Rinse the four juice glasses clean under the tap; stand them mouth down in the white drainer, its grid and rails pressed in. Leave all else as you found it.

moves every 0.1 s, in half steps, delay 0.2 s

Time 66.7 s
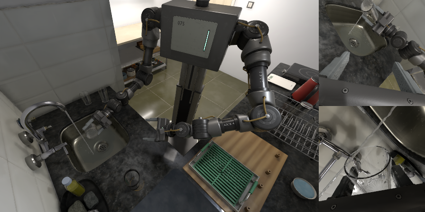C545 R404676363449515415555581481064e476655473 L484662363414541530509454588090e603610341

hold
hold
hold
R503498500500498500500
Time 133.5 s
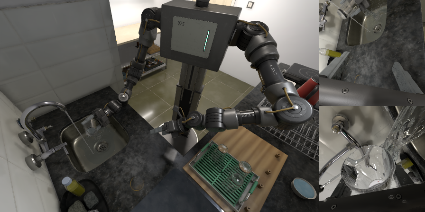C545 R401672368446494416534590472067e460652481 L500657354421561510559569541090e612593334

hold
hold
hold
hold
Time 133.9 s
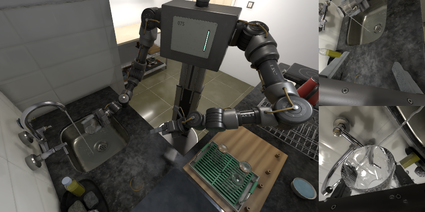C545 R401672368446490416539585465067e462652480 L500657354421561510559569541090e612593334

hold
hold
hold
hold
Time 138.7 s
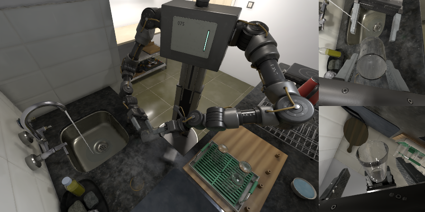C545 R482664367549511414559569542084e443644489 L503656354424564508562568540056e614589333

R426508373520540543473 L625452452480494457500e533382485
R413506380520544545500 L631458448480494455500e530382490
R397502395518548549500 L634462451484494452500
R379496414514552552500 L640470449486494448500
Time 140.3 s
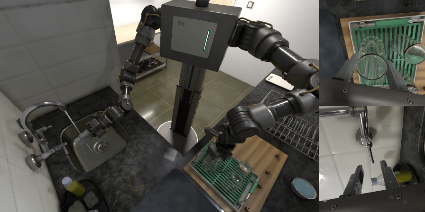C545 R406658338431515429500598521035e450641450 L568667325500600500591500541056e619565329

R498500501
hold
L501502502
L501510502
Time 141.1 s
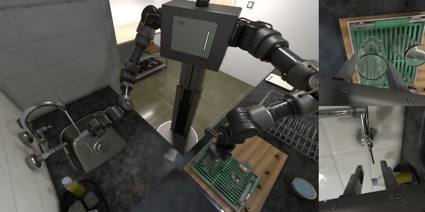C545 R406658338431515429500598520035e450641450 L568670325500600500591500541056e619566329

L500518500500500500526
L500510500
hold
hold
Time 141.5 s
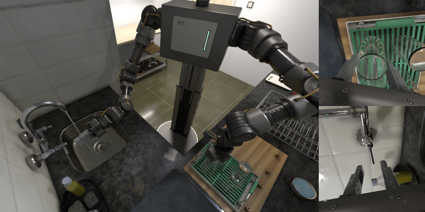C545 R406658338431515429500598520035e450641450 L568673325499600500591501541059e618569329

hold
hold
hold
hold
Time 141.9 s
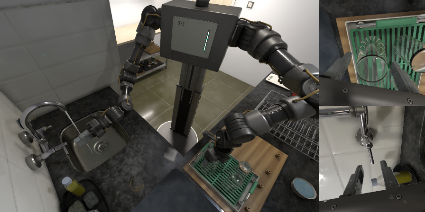C545 R405658338431515429500598521035e450641450 L568675325500600500591500541082e618570329

L500500500
hold
hold
hold
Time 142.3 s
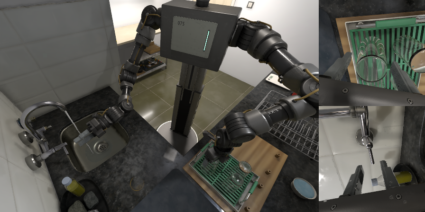C545 R405658338431515429500598520035e450641450 L568674325500600500591500541082e618570329

hold
hold
hold
R487502487
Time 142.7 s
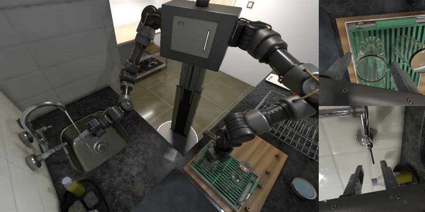C545 R406658338431515429500598520035e450641450 L568674325500600500591500541082e618570329

R474506472
R459508456
R452512451
R456510453
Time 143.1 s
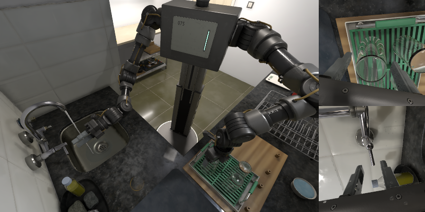C545 R403658335431515429500598520035e450639447 L568674325500600500591500541082e618570329

R465508464
R481504479
R492502493
hold
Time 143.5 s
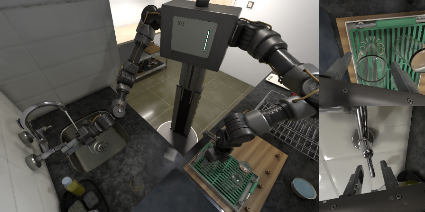C545 R394660326431515429500598520035e451633435 L568675325500600500591500541082e618570329

hold
hold
hold
hold
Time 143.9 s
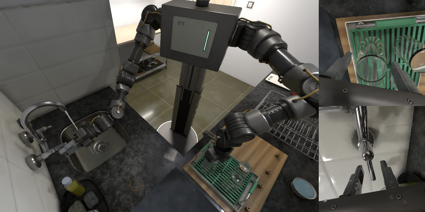C545 R394660326431515429500598520035e451633434 L568674325500600500591500541082e618570329

R500498500499500498500
R498494501494500495500
R498490501490500490500
R498486501487500487500
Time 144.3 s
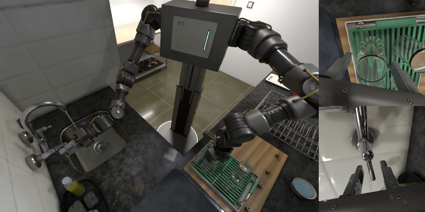C545 R394660325431515429501598520035e451633434 L568674325500600500591500541082e618570329

R498486501486500488500
R498486501486500488500
R498488501486500488500
R498486501486500488500
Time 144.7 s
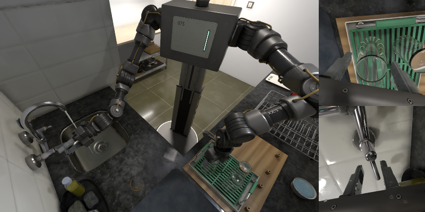C545 R393658326432514428509599511035e450634436 L568674325500600500591500541082e618570329

R501484502486500488500
R501480502485500487500
R501474502482500486500
R500474503478500484500
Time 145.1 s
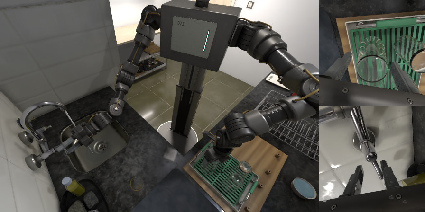C545 R393657326434514427518598503036e450635438 L568675325500600500591500541082e618570329

R498478504474500479500
R496482505472500476500
R495484506472500476500
R494482509472502476500
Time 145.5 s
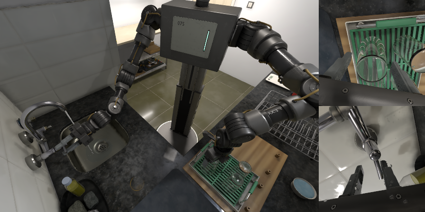C545 R393654326435512425528596491036e450635439 L568674325500600500591500541082e618570329

R494482509472502476500
R493484510472502476500
R493486510472500476500
R493486510472500476500
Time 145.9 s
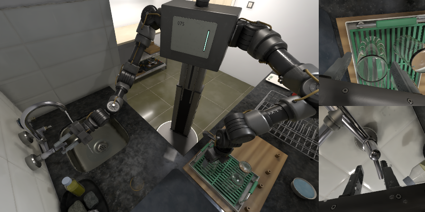C545 R392652327437509423543586474036e451637441 L568675325500600500591500541082e618570329

R491486512472502476500
R490488513471502475500
R490490513471502475500
R490490513472500476500
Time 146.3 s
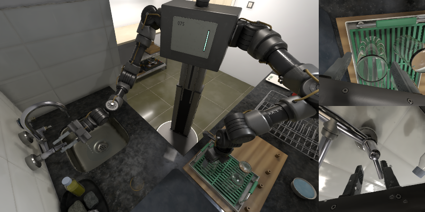C545 R391650328438505422557572459036e453639443 L568675325500600500591500541082e618570329

R488492514473500475500
R487492515472502473500
R488494517471502475500
R488496517472502476500
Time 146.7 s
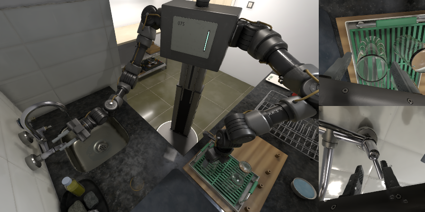C545 R389649330439500421567552448036e454640444 L568675325500600500591500541082e618570329

R487498515475502477500
R488498514479502479500
R493496510485502487500
R495494506
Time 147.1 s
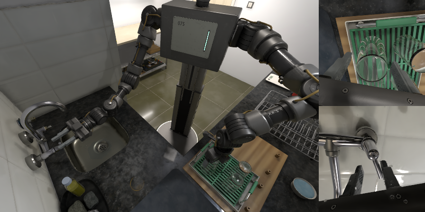C545 R388649331438496421575527440036e457641443 L568675325500600500591500541082e618570329

hold
hold
hold
R502494519 L500484503
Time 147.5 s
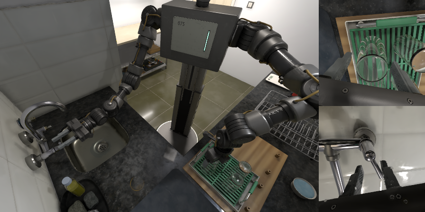C545 R388649331438495422576522439036e458641443 L568675325500600500591500541082e618570329

R513496533 L500468503
R528500554 L501442504
R544502574500502500500 L502422506
R553504586 L502412509e514440502
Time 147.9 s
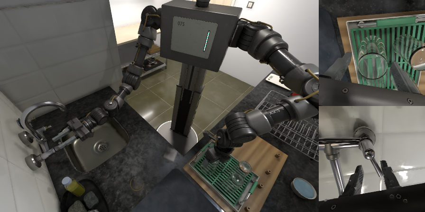C545 R390648333438495422576522438036e460644447 L568671324499600500591500541082e619566329

R557508575 L500414507
R543508550 L502436499
R531508527 L501458494
R517506509 L501480494
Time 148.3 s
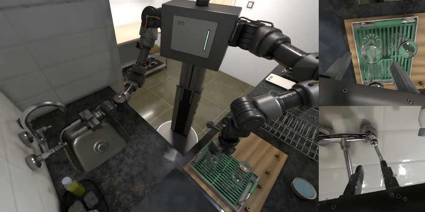C545 R399649349437495423575521437035e466651462 L568654326499600499591501541082e622556330

L500492500
R500500503
hold
R497500502 L497500500
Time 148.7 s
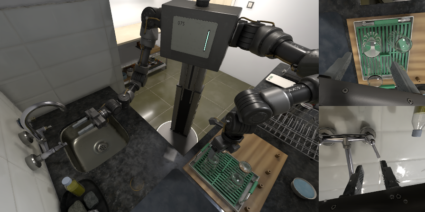C545 R403649350437495422575522438035e468652464 L568651325499600500591500541082e623554330

R498500501 L499500498
hold
hold
hold
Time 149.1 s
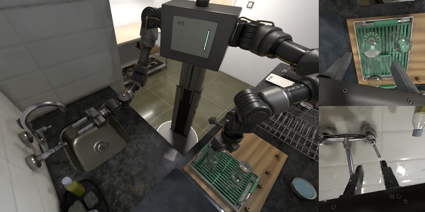C545 R402649351437495422575522438035e468652464 L568651325500600500591500541082e622554330

hold
hold
hold
hold
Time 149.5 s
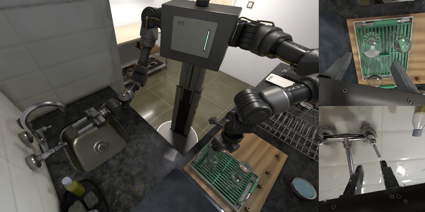C545 R402649351437495422575522438035e468652464 L568651325500600500591500541082e622554330

hold
hold
hold
hold
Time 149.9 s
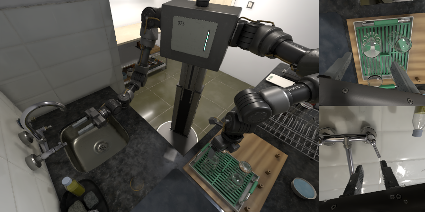C545 R402649351437495422575522438035e468652464 L568651325500600500591500541082e622554330

hold
hold
hold
hold
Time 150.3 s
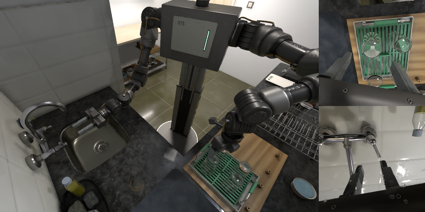C545 R402649351437495422575522438035e468652464 L568651325500600500591500541082e622554330

done
